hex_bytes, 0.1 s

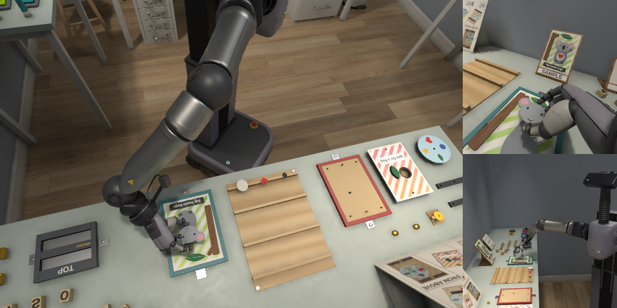R -73 680 137, 60 79 14, 25 -1 -97, 28, tips 13 11 105, 12 67 106, 5 36 61, -8 34 54. Base. Camera 1526, 5 88 48, 100 -5 0

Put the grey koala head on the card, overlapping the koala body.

7D07FC83D800800800AC8800800800800800800800800800800800800800800800
